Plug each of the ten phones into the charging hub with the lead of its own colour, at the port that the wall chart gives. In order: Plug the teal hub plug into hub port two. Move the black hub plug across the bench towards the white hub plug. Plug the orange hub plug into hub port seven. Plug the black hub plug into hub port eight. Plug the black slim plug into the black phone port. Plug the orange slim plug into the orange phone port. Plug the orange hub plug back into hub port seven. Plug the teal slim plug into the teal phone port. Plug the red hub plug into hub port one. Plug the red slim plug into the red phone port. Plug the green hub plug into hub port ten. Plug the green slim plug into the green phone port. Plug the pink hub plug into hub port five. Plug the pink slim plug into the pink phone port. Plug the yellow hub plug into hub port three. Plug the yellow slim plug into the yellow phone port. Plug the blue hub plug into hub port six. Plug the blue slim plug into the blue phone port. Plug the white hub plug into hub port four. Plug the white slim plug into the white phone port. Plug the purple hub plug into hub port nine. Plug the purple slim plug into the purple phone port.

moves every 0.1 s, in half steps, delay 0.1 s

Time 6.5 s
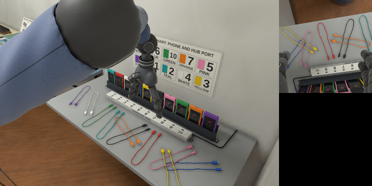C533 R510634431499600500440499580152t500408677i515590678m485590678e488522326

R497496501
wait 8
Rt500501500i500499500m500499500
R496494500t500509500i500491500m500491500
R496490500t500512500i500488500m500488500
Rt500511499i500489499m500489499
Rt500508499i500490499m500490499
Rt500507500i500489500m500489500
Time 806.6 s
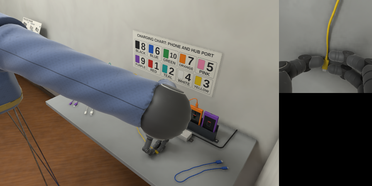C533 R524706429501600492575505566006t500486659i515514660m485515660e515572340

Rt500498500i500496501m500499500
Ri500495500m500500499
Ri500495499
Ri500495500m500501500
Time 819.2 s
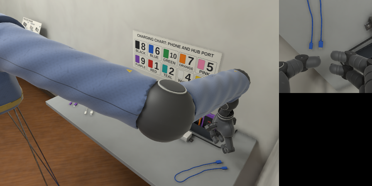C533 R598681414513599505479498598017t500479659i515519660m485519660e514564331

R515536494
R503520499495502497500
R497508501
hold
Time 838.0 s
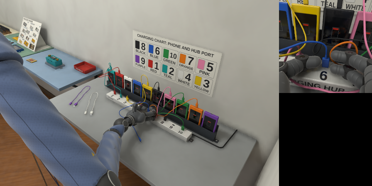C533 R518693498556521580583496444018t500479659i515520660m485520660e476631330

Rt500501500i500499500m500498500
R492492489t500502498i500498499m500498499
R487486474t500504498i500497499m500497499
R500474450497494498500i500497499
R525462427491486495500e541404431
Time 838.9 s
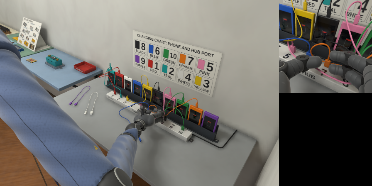C533 R525685482537526589593483467014t500481658i515518660m485518660e485608314

hold
hold
hold
hold
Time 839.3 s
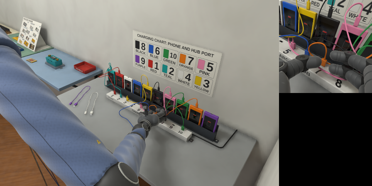C533 R526685481532528591594481473015t500480658i515518660m485518660e488601312

R493494484m500501500
R484486466
R474478435
R469472416503496504500
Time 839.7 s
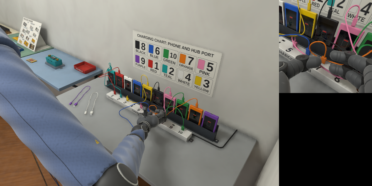C533 R524683476532528591594481473015t500480658i515518660m485518660e488599309

R477474421510478515500
R494482442518458526500
R505492457520448534500m500499500
R508494465519446536500
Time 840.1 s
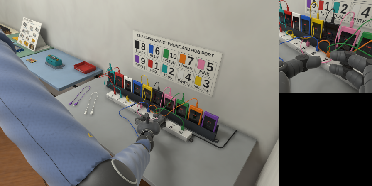C533 R520679462511523597599494490016t500480658i515518660m485519660e488585301

R507494472512446536500
R504494472503444536500
R502494476493446528500
R500492479488452521500
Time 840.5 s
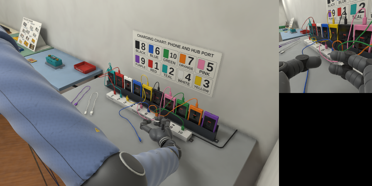C533 R521679455469514594594519528015t500480658i515518660m485518660e491585305

R500492484485460515500e540502556
R497492489482466508500e538498555
R494492490478468502500e540492559
R493490492476472498500e542484560
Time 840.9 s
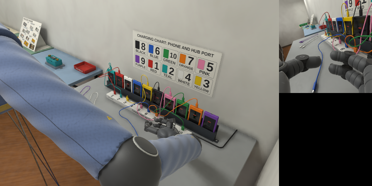C533 R520679451445520581582531548015t500480658i515518660m485518660e498585314

R492492493475476495500e541480557
R490492494474476493500
R490494494470476488500
R487492495463476484500
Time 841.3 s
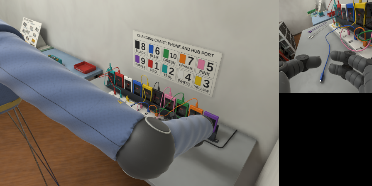C533 R519678449434535566575537555015t500480658i515518660m485518660e505580323

R484492496459476479500
R480492496454476472500
R477494496449478465500
R477494496447480459500
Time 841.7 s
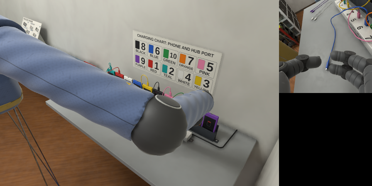C533 R516679447434562542573542554015t500480658i515518660m485518660e511572331

R477498496449482456500
R474502497454484451500e525478553
R473506499457488446500e524480555
R475510500465492444500e524474555
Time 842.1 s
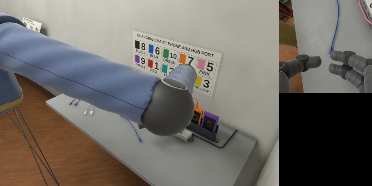C533 R511681445455589510580535549015t500480658i515518660m485518660e516567338

R476514503472492443500e527466563
R480518503478494449500e527464567
R485520503484496459500e522474567
R490520501490498476500e512492544
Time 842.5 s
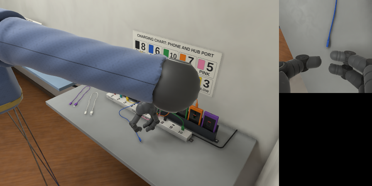C533 R508685444490599492587513548015t500480658i515518660m485518660e521561350

R495518502
R497510498499500497500
hold
hold
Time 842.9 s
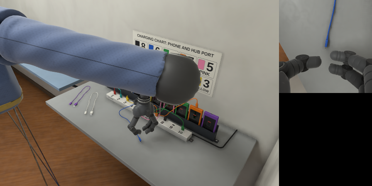C533 R508689444497599489587508548015t500480658i515518660m485518660e522560356

hold
R496498503
hold
R496498503
